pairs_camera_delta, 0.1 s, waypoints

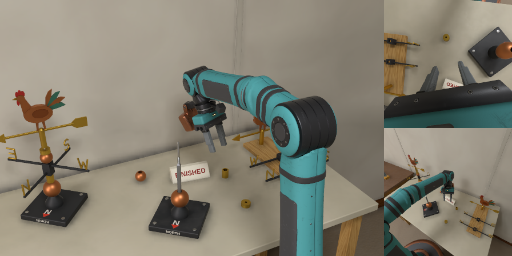R 85 57 1573, 29 93 22, -67 36 -65, 48. Camera 992, -1 -88 -48

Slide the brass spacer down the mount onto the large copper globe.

position x=+21 y=+17 z=+62 rotation rx=+0.0 ry=+11.0 rz=+6.0
